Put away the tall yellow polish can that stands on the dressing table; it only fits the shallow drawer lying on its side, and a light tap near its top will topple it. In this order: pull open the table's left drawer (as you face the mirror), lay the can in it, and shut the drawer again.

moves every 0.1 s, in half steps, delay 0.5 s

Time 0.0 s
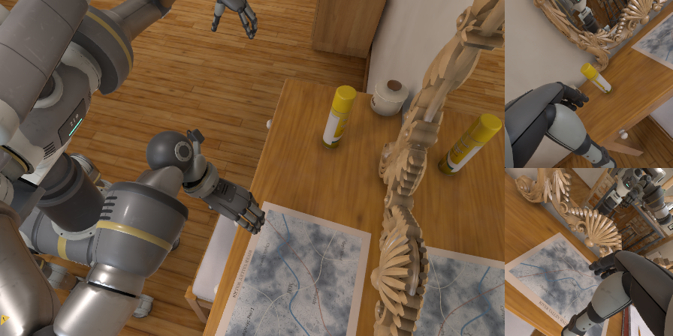C557 R495651324500600500596500473081t513490603i518589604m503590605r489590602l476588586e444619256 L492629439500600500404500527081t513510603i518411604m503410605r489410602l476412586e433639490

hold
R498504500504502501500t500503501i500497501m500496500r500496500l500497501 L502502500
R497510503509506502500t500507501i500493501m500493500r500493500l500495503 L504504501496498499500
R493516506515514503500t500510501i500490501m500490500r500490500l500493504 L508508500494496499500
R488524509524520505500t500511500i500489500m500489500r500489500l500494503 L511510502491496498500
R486530509528522506500t500511500i500490500m500489500r500489500l501494503 L515514503487494497500
R486532509530522506500t500511500i500490500m500489500r500489500l501493502 L517518502485492497500
R486532509530524506500t500510500i500495500m500497500r500494500l500493502 L521520503483492496500
R488534509530524506500t500502500i500500499r500499500l500499500 L521522503483492496500
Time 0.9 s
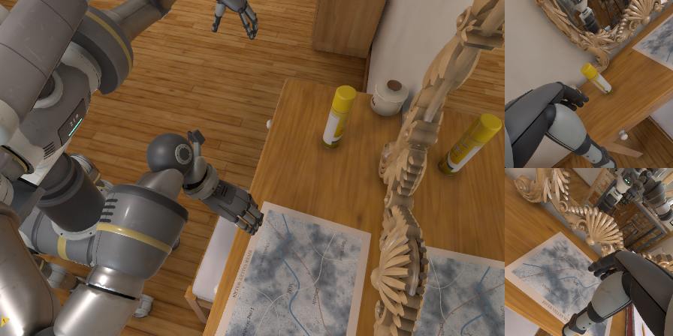C557 R495653324499600504595502470078t513494604i518584606m503585605r490585602l476585588e443620256 L492630439500600498403501526081t513510603i518411604m503410605r489410602l476412586e432640490

R490534510530524506500t500501500i500499500m500498500r500499500l499501500 L521522503483492496500
R490534510530524506500t500507500i500495500l500500499 L521522503483492496500
R492536510530524506500t501520497i500488499m500493499r500498500l500498499 L521522503483492496500
R494536510530522506500t500499500i500499500m500498500l500499499 L521520501483492496500
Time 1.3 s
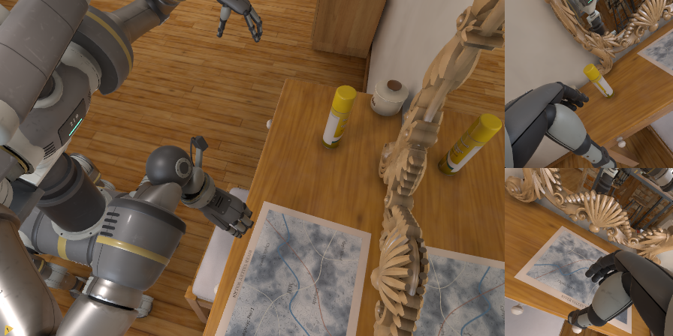C557 R492659327497597525589514456052t513507605i518571606m503572605r490571602l477576591e441626254 L496633439502599489402505521081t513510603i518411604m503410605r489410602l476412586e431644489

R494538510530522506500t500494500l499500500 L521522501483490496500
R494538510530524506500 L521522503481490496500
R494538510530524506500l500499500 L521522503481492496500
R494540510530524506500 L523522503483492496500
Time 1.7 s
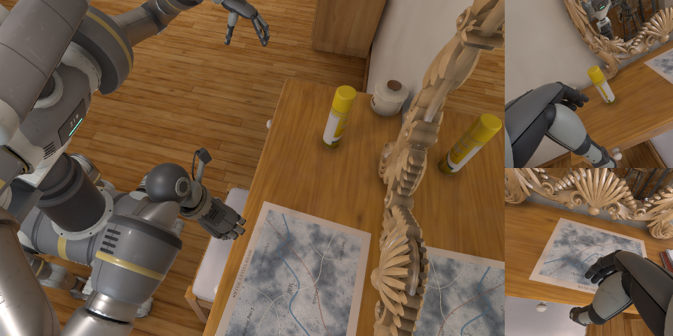C557 R490666330500589546579528446044t513513605i518568605m503570605r490570602l477572592e437634252 L501637440507597476402510514081t513510603i518411604m503410605r489410602l476412586e428651487

R492542510530524506500 L521522501483492496500
R490542510530524506500 L521522503483492496500
R488542511530524506500 L521522503483492496500
R486544511530524506500 L521522501483490498500
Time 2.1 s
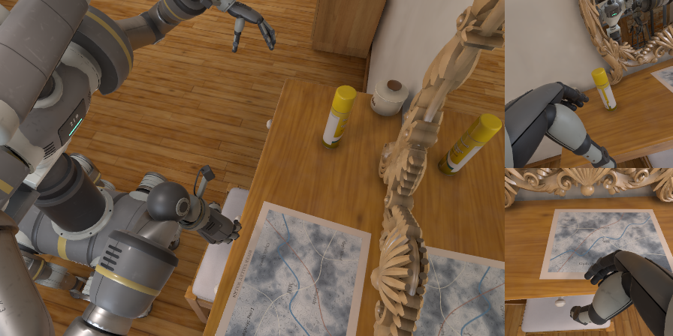C557 R489673332506576564568544441045t513511604i518568605m503568605r490569602l476571592e431642250 L505642440511592464401514506081t513510603i518411604m503410605r489410602l476412586e425657485

R486544511530522506500 L521522503481490498500
R484542510530522506500 L521524503481492496500
R482540510530524506500 L521524501483492496500
R480538513530524506500 L521522501483492496500
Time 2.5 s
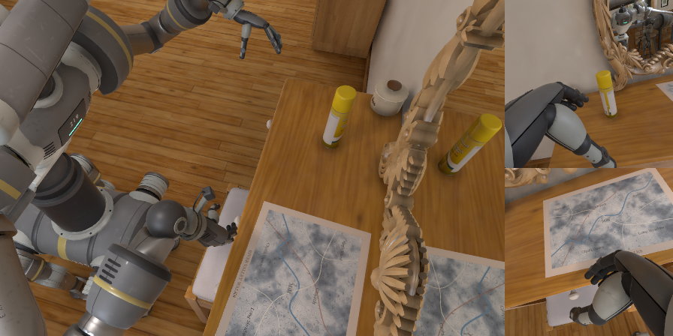C557 R487682335516561578555560442045t513510604i518568605m503568605r490569602l477570592e424651250 L510646440517587453402518498081t513510603i518411604m503410605r489410602l476412586e423663481

R480536513530524506500e460528505 L521522503483490496500
R480534511530524506500 L521524503483490496500
R478532511530524506500 L521522501483492496500
R478530511530524506500 L521522501483492496500
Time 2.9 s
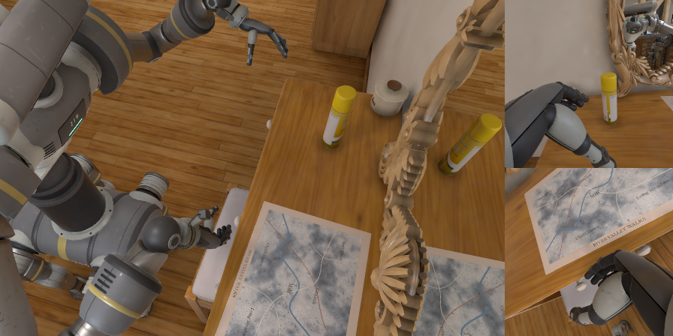C557 R484690338528543586542575449045t513510604i518568605m503568605r490569602l477570592e416659250 L515651440522579442402519489081t513510603i518411604m503410605r489410602l476412586e422669478

R480530513530524506500 L521524501481492496500
R482530512530524506500 L521524501481490496500
R486530511530524506500 L521524501483490496500
R489532513530522506500 L521522501483492496500
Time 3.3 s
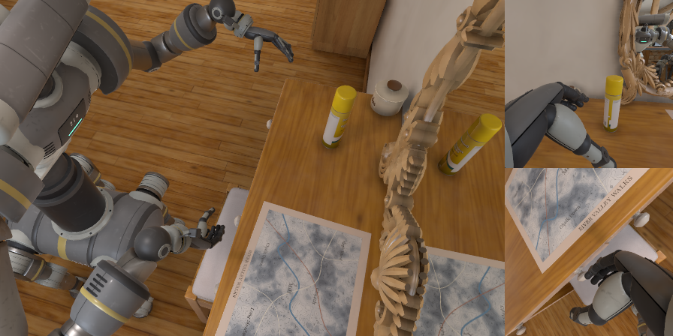C557 R480697340542525587531587460046t513510604i518568605m503568605r490569602l477570592e407665251 L520656440528570434404520480081t513510603i518411604m503410605r489410602l476412586e421675473

R492532512530522506500e446548543 L521522501483492496500
R496534511530524506500e435556558 L521522501483492496500
R498536511530524506500e432556571 L521524501483492498500
R501534512528524506500e436550578 L521524501481490496500
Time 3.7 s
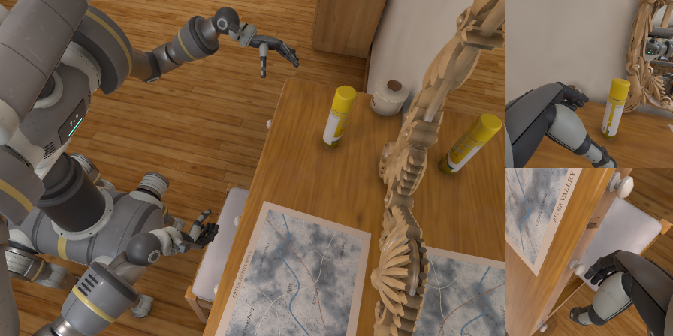C557 R477703343556508582521595476046t513510604i518568605m503568605r490569602l477570592e396673254 L524660441535560428406520471081t513510603i518411604m503410605r489410602l476412586e420681467

R503536512528524506500e441544583 L521524501481490496500
R505536511530524506500e446540586 L521522501483492496500
R505536511530524506500e452534587 L521524501483492496500
R505538511530524506500e458528587 L523524501483492498500
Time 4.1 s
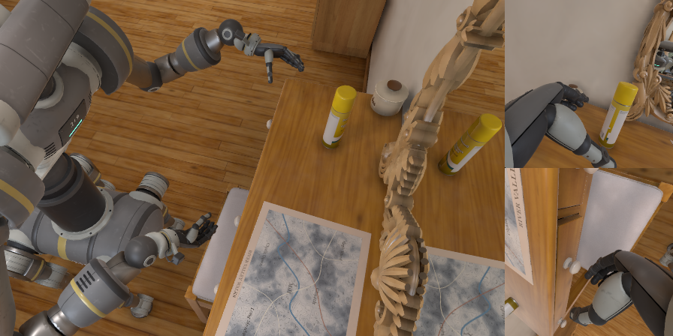C557 R476709345568495573515599493046t513510604i518568605m503568605r490569602l477570592e385683263 L529664441540550423408519465081t513510603i518411604m503410605r489410602l476412586e421686462

R505538511530524506500e466522586 L522522499483490498500
R505538513530524506500e473518582 L520522499483490496500
R507536513530524506500e483512571 L516520500485492495500
R507536511528524506500e494508555 L515518501487494497500
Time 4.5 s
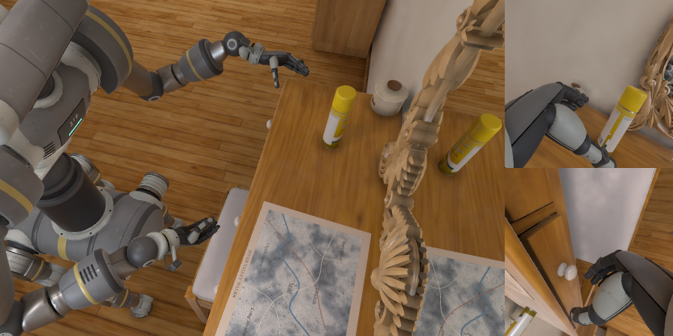C557 R477717347581483556511598515046t513510604i518568605m503568605r490569602l477570592e372692280 L534669441547537420412515456081t513510603i518411604m503410605r489410602l476412586e422690455

R506530509524520507500e500506537 L511512502489496498500
R504524507519514504500e501506524 L508510500494496499500
R503512505511508502500e501504514 L506506501496498499500
Re499500506
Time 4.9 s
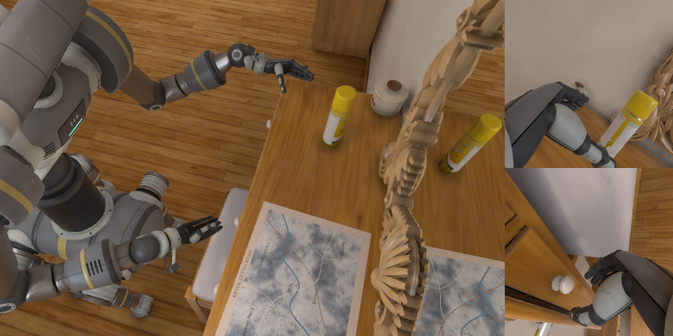C557 R478725349590476536511593535046t513510604i518568605m503568605r490569602l477570592e365697298 L539674441553525419415511448081t513510603i518411604m503410605r489410602l476412586e424693448

R500500500 L500500500500500500500
hold
hold
R511498502 L502502498t500497501i500503501m500504500r500504500l500503501
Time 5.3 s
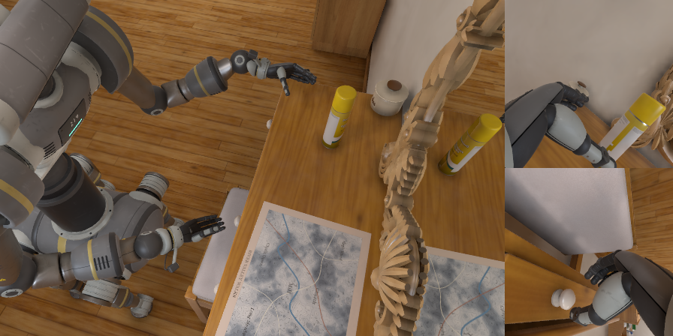C557 R480731350595475519513587548046t513510604i518568605m503568605r490569602l477570592e364699306 L541676441556519419417509445081t513510603i518411604m503410605r489410602l476412586e425695445

R526494506 L503502497498498500500t500496501i500505501m500505500r500505500l500503502
R543490511 L509506494496498499500t500495501m500505500r500505500
R558488512t500501500l500499500 L512510489494498499500t500494501i500504501m500502500l500502501
R556488512t500504500i500496500m500496500r500496500l500496500 L515514486491496498500t500485502i500508501m500505500
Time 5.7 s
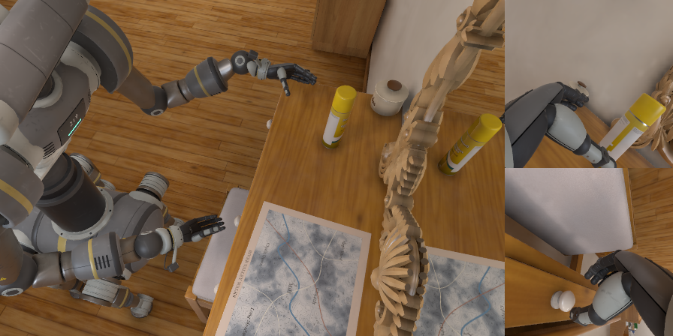C557 R480731350595475519513587548046t513510604i518568605m503568605r490569602l477570592e364699307 L541676441556519419417509445081t513510603i518411604m503410605r489410602l476412586e425695444

R545490510500502502500t500505500i500495500m500495500r500495500l500495500 L517516484491496498500t499500500i500501500m500501500
R528492506t500505500i500495500m500495500r500495500l500494500 L518518481489496498500t500503499i500498499
R511496502500500500500t500504500i500495500m500495500r500495500l500494500 L522520481489494498500l500501501
Rt500504500i500495500m500495500r500495500l500495500 L524520478489494498500
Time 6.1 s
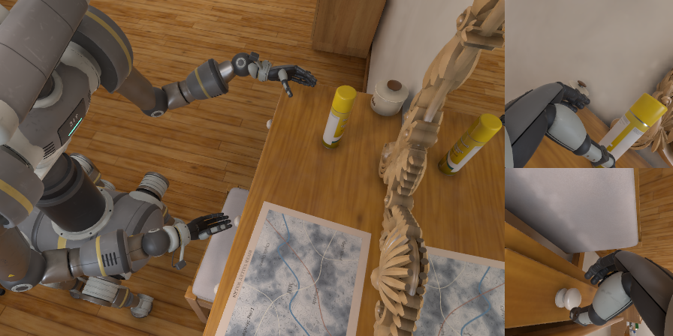C557 R485730351595475519513587548046t513510604i518568605m503568605r490569602l477570592e368700310 L542677440556517419418508444079t513507604i518416605m503415605r490415602l476415587e425695443

Rt500504500i500495500m500495500r500495500l500495500 L522518479489494498500
Rt500504500i500495500m500495500r500495500l500495500 L517516484489496498500l500499500
Rt500499500i500495500m500495500r500495500l500495500 L513514487491496498500
Ri500495500m500497500r500495500l500495500 L512512489
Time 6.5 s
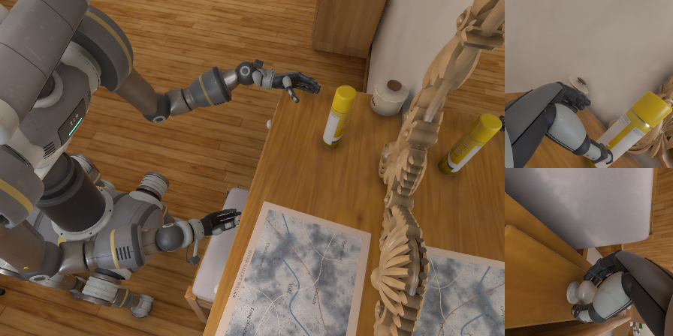C557 R495728353595475518513587548037t513514604i518564605m503564605r490565602l477565592e376702316 L546680437559511420419505441071t512501605i518419606m503417605r490415602l477416588e428697438

Ri500495500m500500499r500495500l500495500 L508508492496498499500
Rt500510499i500496499m500497499r500495500 L505504497
Rt502523494i500490497m500494498 L502502498
Rt502526492i499489495m500492497
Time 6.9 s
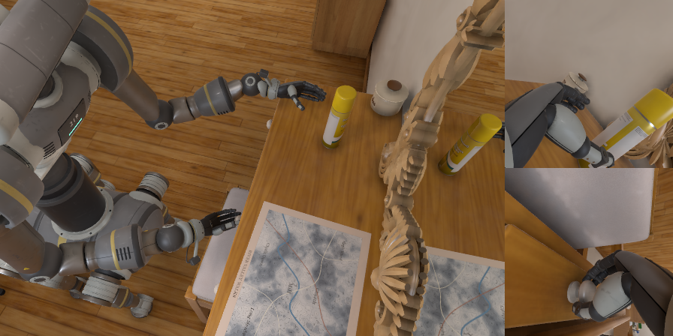C557 R495728353595475518513587548028t513518605i518558605m503558606r490558602l477558592e376702315 L551684433562503422422501438076t513505604i518416605m503417605r490415602l477417589e431698432

Rt502523493i499489496
Rt502525491i499487495m501490496
R489504505t502527489i499485495m501489496 L505500495
R477502507t503529488 L515498484
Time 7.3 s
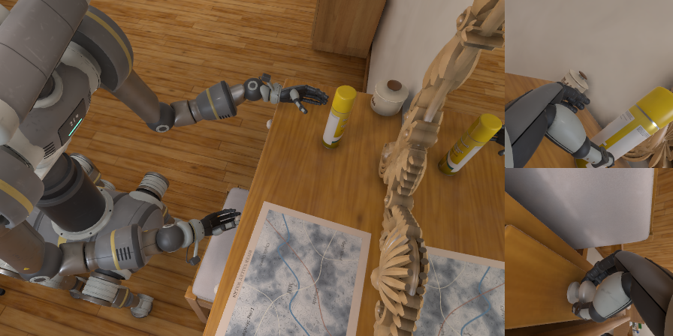C557 R495728353595475518513587548025t513518605i518555606m503557605r490552602l477553592e376702315 L552686431563501423423500437076t513505604i518416605m503417605r490415602l477417589e432698430

R456504512i499485494 L527496467
R435504519i499484494m501488495 L538496452500500498500t500499500i500502500l500501500e530496489
R419504524t502528488 L543496445t500495500i500505500m500504500r500504500l500504502e533492493
R410504527 L541498448t500493500i500506500m500505500r500505500l500505502e535492482
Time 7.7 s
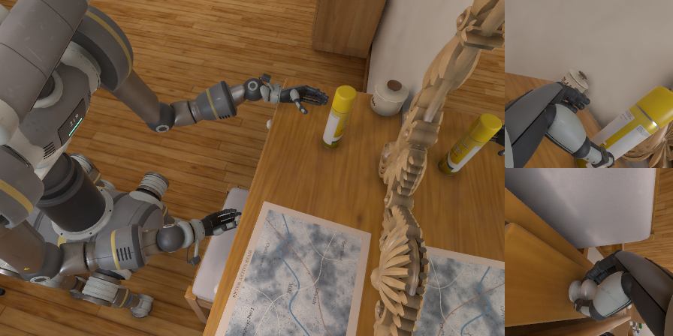C557 R495727353595475518514587548021t513522604i518554604m503557605r490551602l477553592e376702315 L552686431563501423423500437076t513505604i518416605m503417605r490415602l477417588e432698429

R402504528 L533496456t500494500i500506500m500505500r500505500l500505502e529492483
R400504529 L525498468t500494500i500506500m500505500r500505500l500504501e520494499
R400504529 L515498484500498500500t500493500i500506500m500505500r500505500l500505501e512494510
R400504529 Li500506500m500505500r500505500l500506500
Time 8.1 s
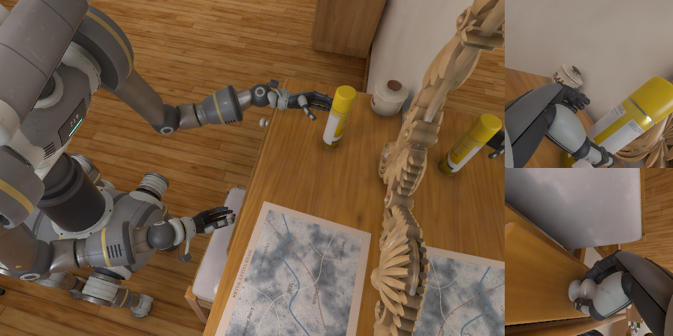C557 R487727355595475518514587548020t514523604i519554605m503558605r490551602l477553592e370701317 L559685423563500422422500437075t513504604i518417605m503417605r490415602l477419589e436698427

R405504525 Lt500499500i500506500m500505500r500505500l499505500
R415504523 Li500501500m500505500r500505500l499505500
R431504520 L500500500m500505500r500505500l500506500
R444504515 Lm500505500r500505500l500506500
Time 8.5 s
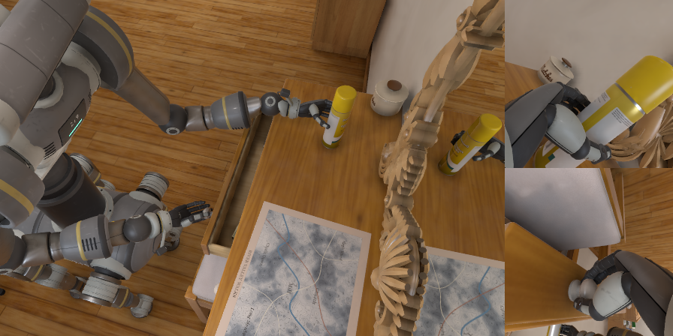C557 R469727360595475518514587548020t514523604i519554605m504557605r490551602l477553592e355696319 L566685415563500423423500437060t513497604i518425605m504423605r490422602l477425591e443696425

R461504511 Lt500491500i500504500m500501500r500506500l500501500
Lt501475498i500511499m500503499l500499500
R486504503 Lt502462493i500518498m500506499l500498500
Lt502462492i500517498m500508499r500505499l500501500
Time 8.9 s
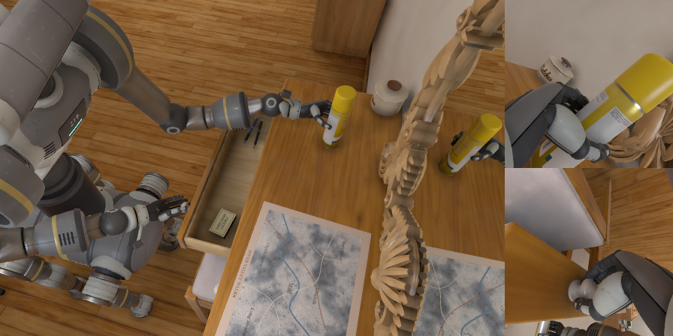C557 R453727365595475518514587548020t514523604i519554605m504558605r490551602l477553592e342689318 L566685414564500423423500436055t513496604i518428605m504429605r490428602l477431592e443696426

Lt502463491i499519497m500510498l500503500
Lt501464491i499520497
Ll500504500
L495488505
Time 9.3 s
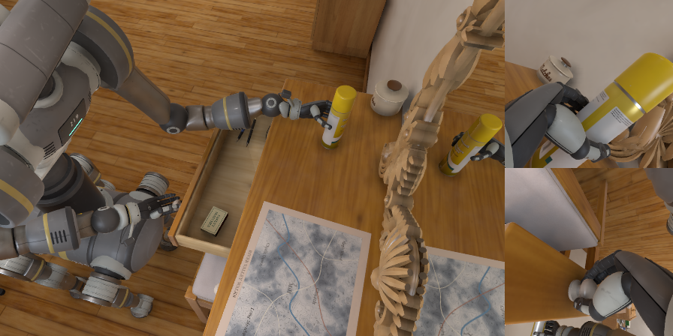C557 R448727366595475518514587548020t514523604i519554605m504558605r490551602l477553592e338687317 L566685414564500423423500436052t513495604i518431605m504430605r489431602l477432591e443696426

L489470513
L475452516504504501500
L456448514515510505500
L446462508524514507500t499464491r501506500l501502500
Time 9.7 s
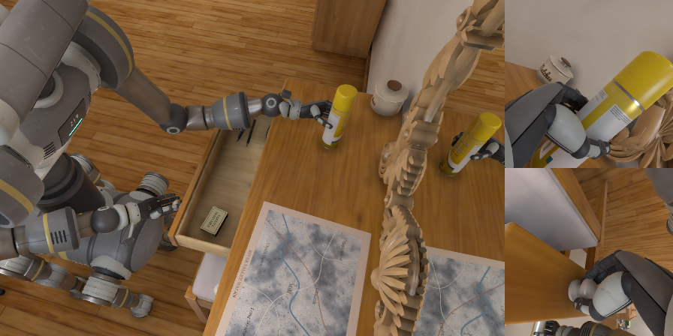C557 R448727366595475518514587548020t514523604i519554605m504558605r490551602l477553592e338687317 L566685414564500423423500436050t514493604i517430605m503430605r489430602l477433591e443696426

L446482498531518509500
L448496489533520511500
L448500487533520509500
Rt501528488i498485494m500487494 L448500487531520509500
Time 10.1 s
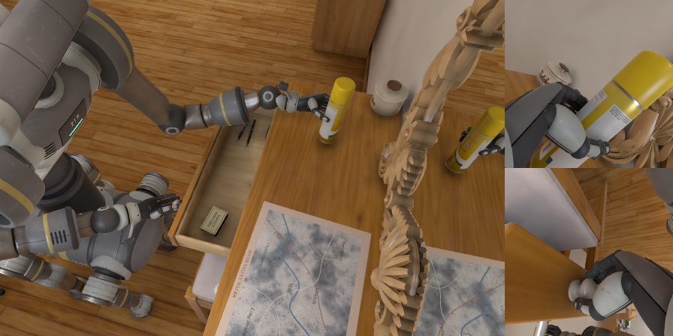C557 R448727366595475518514587548020t514523604i519554605m504558605r490551602l477553592e338687317 L564680416563502422422501437050t514493605i517430605m503430605r489430602l476433591e442696426

L450500487531520509500
L449500485533520511500
L447502485533520511500
L448500487533518509500
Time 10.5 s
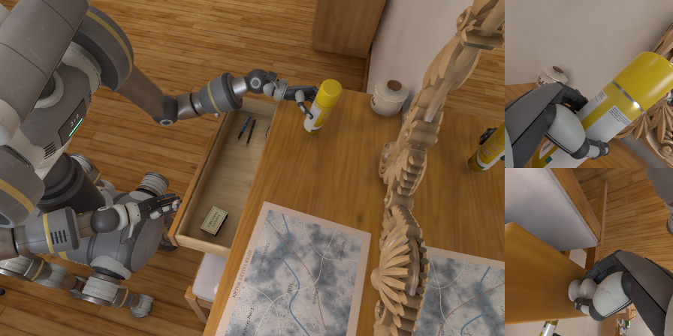C557 R448727366595475518514587548020t514523604i519554605m504558605r490551602l477553592e338687317 L551677416551526418414508450050t513493604i517430605m503430605r489430602l476433591e436696435

L450500487533518509500
L449500485531520511500
L449502485531520511500
L449502485533520511500
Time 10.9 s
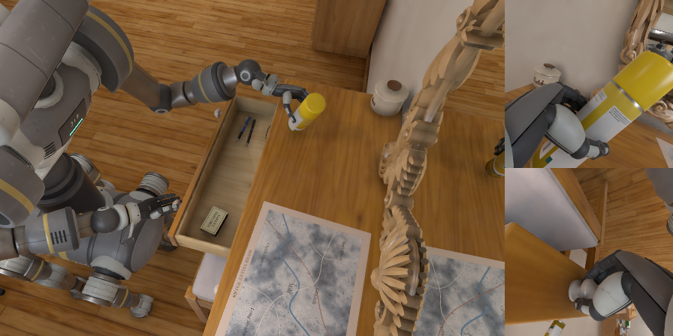C557 R448727366595475518514587548020t514523604i518554605m503557605r490551602l477553592e338687317 L540678413536549420407511465050t513493604i517430605m503430605r489430602l476433591e431693445

L449500483533520511500
L447500485533520509500
L447502483531520509500
L449502483531518511500
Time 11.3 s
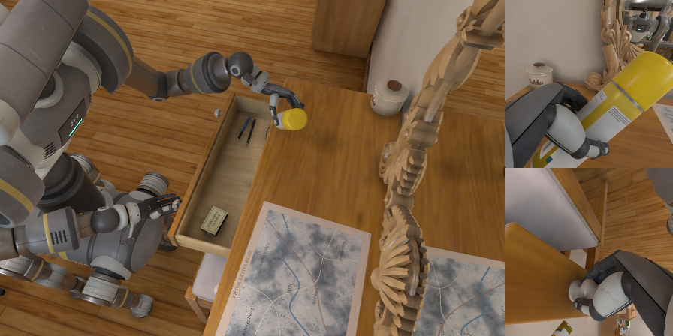C557 R448727366595475518514587548020t514523604i518554605m503557605r490551602l477553592e338687317 L528679410521569430402510481050t513493604i517430605m503430605r489430602l476433591e429689455

Rt500527489i499485495 L451502482533518511500
L449506483533520511500
L447512483533520511500
L447526483533520509500
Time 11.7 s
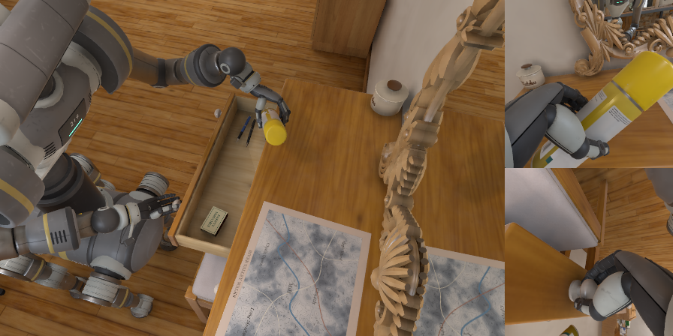C557 R448727366595475518514587548020t513523604i518554605m503557605r490551602l477553592e338687317 L517681407506585447400506497050t513493604i517430605m503430605r489430602l477433591e429683463

L447546481531518509500
L449566481529518512500
L453582482529518510500t499464491r501506499l500503501
L462578486524514507500
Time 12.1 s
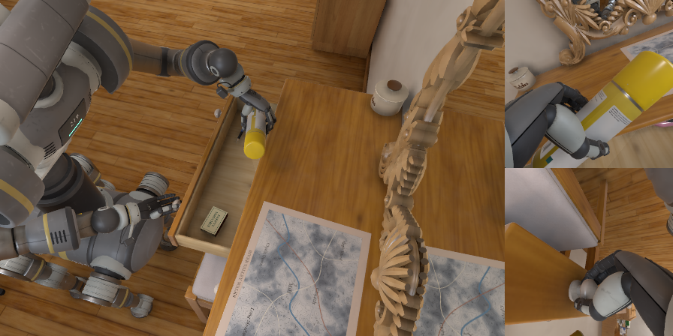C557 R448727366595475518514587548020t513523604i518554605m503557605r490551602l477553592e338687317 L506683404493595470401496512050t513493604i517430605m503430605r489430602l477433591e433677469

L471562490515508505500
L483536496509506502500
hold
L498500500
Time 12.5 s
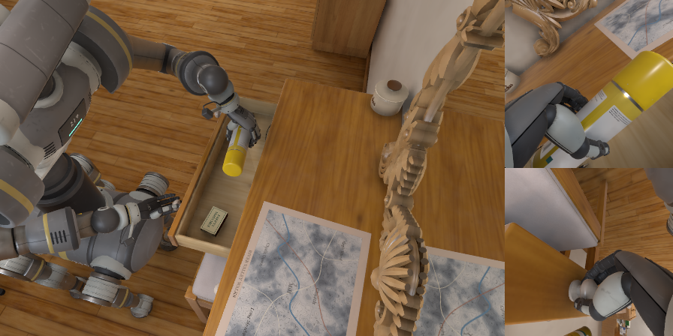C557 R448727366595475518514587548020t513523604i518554605m503557605r490551602l477553592e338687317 L495695401483598494404485523050t513493604i517430605m503430605r489430602l477433591e436674470

hold
hold
L500506500
L500520498502502500500
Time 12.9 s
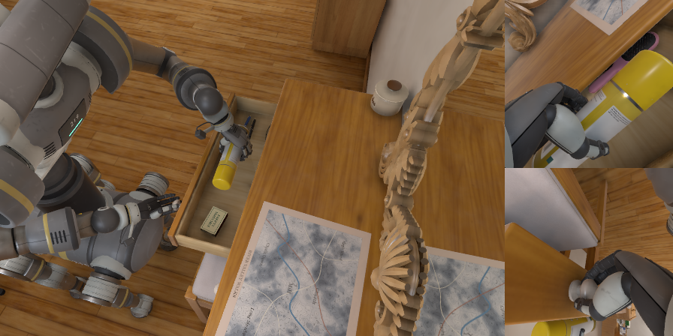C557 R448727366595475518514587548020t513523604i518554605m503557605r490551602l477553592e338687317 L489706399480598505406479527050t512493604i517430605m503430605r489430602l476433592e434677468

L500540498502504500500
L500560498504504499500
Rm501486494 L502570498504504499500
L500570498t499464491l501502500
L498554500
L498536500500500500500t499465492i500519497
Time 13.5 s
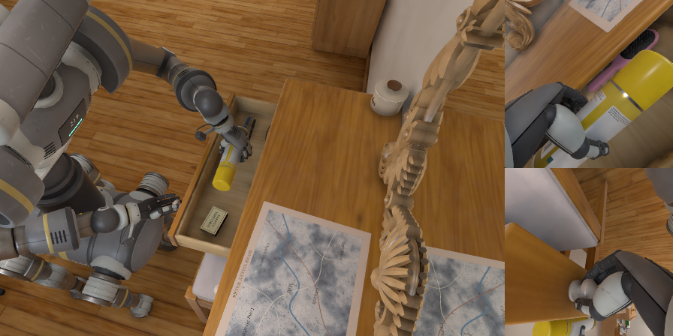C557 R448727366595475518514587548020t513523604i518554605m503557605r490551602l477553592e338687317 L489709399480598506406479527050t512493604i517430605m503430605r489430602l476433592e433677468

L498522500t499483498i500509499m500505499r500503500l500501500
Lt501500500i499500500m500501500r500501500l499500500
Lt500501500i500499500m500499500r500499500
Li500499500l500499500
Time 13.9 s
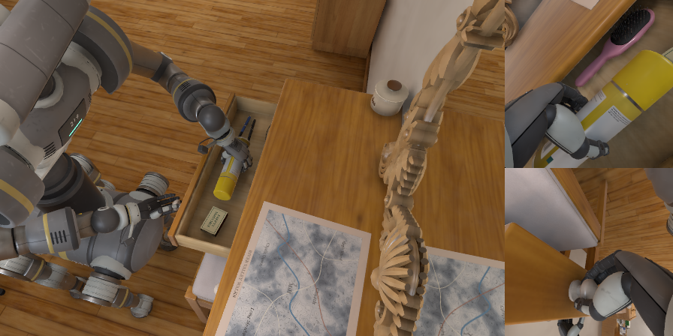C557 R448727366595475518514587548020t513523604i518554605m503557605r490551602l477553592e338687317 L490723399480598509407479530050t512493604i517430605m503430605r490430602l476433592e429680466

Lt500499500i500499500m500498500r500498500
L500500500t500499500i500498500m500498500r500498500l500498500
Lt500504500i500495500m500495500r500494500l500494500
Lt500506500i500493500m500494500r500494500l500491499
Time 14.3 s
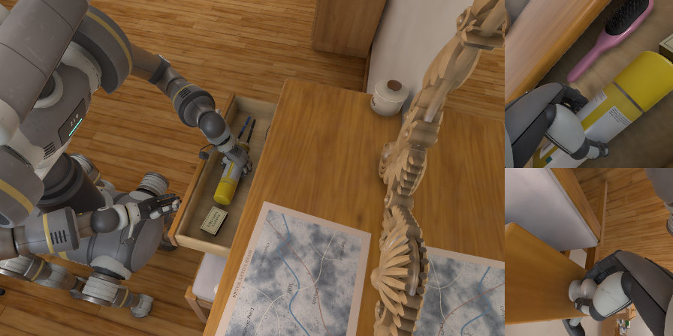C557 R448727366595475518514587548020t513523604i518554605m503557605r490551602l477553592e338687317 L489728399481598508407479530052t512495604i517430605m503430605r489430602l477432592e428681465

Lt500504500i501496500m500496500
Lt500499500m500499500r500499500
L500488500t500501500i500498500m500497500r500497500l500496499
L500472500t500501500
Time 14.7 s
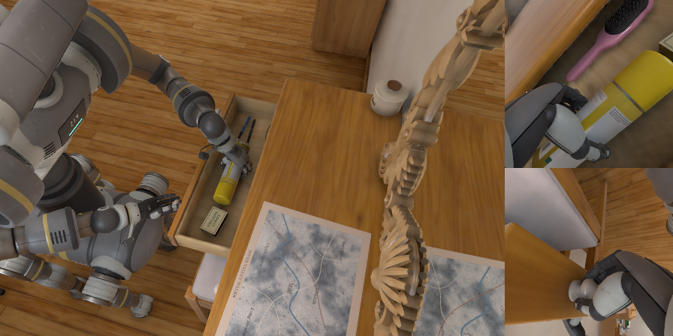C557 R448727366595475518514587548020t513523604i518554605m503557605r490551602l477553592e338687317 L489729399480598509407479530056t513496604i517428605m503428605r489428602l476431592e427681465

L500448500
L500426500i500499500
L500412500
L498408500
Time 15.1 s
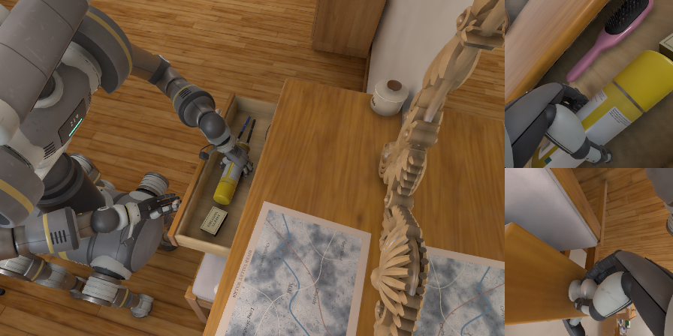C557 R448727366595475518514587548020t513523604i518554605m503557605r490551602l477553592e338687317 L489729399480598509407479530064t513500604i518423605m503423605r489423602l476422591e428682465

L498422500t500499500
L500444500
L500466502
hold
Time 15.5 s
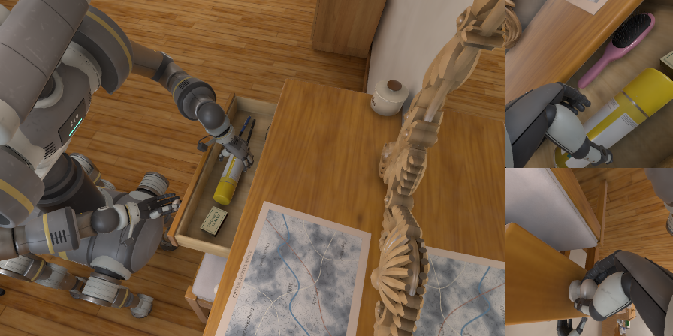C557 R448727366595475518514587548020t513523604i518554605m503557605r490551602l477553592e338687317 L490719399481598508407479530068t513502604i517421605m503421605r489420602l477421590e430680466

hold
R492504502 L500498500
R502504500 L500488500
R517504494 L500478500
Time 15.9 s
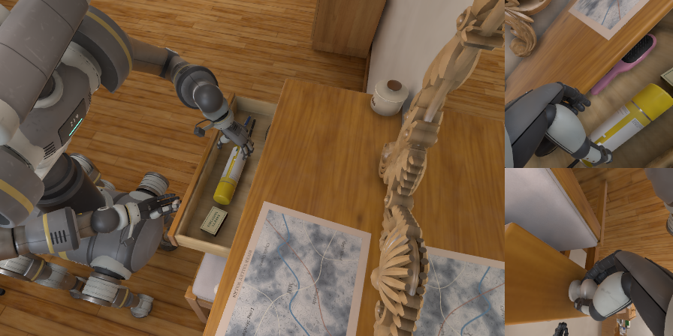C557 R448727366595475518514587548020t513523604i518554605m503557605r490551602l477553592e338687317 L490702399480598508407479530068t513501604i517421605m503421605r489420602l477421590e436677467

R539502489i499487496 L500470500
R565500481t501529488i499489497m501487494e538526516 L502464500
R585500475 L502468500
R594500473 L502474500
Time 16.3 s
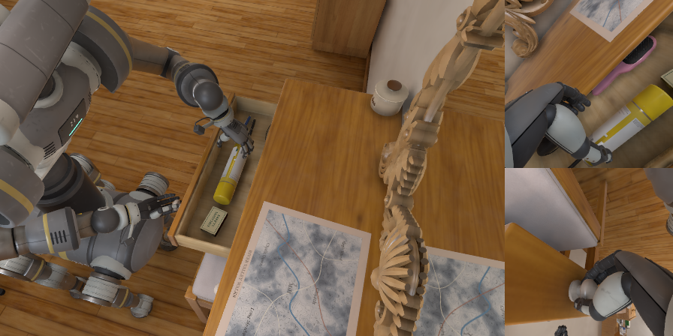C557 R448727366595475518514587548020t513522604i518554605m503557605r490551602l477553592e338687317 L490700399480598509407479530068t513501604i517421605m503421605r489420602l477421590e437676467

R598500472 L500484500
R600500471
R600500471
R600500471
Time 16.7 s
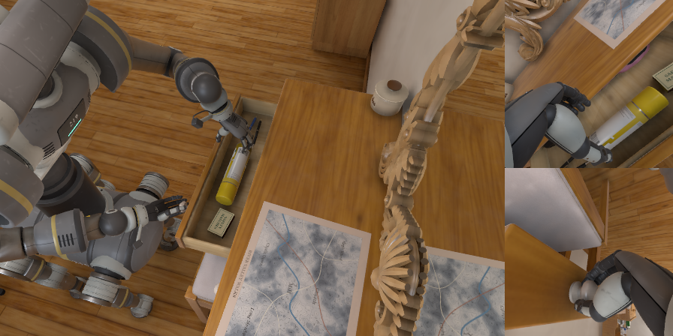C557 R456728364595476519512587548020t512521604i517552604m503556605r490551602l477553592e342689318 L489693399481598509407479530068t513501604i517421605m503421605r489420602l477421590e440676467

R596500472
R591500475 L502502500
R577500478
R563500482e560508486
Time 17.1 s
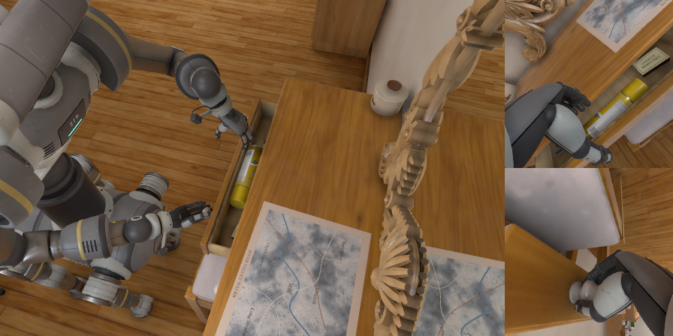C557 R472728360595476519512587548020t512521604i516552604m503556605r490551602l477553592e355696321 L489690399481598509407479530068t513501604i517421605m503421605r489420602l477421590e442675467

R550500487
R539500489
R525500494
R519498494t503525492i501491497m500494498
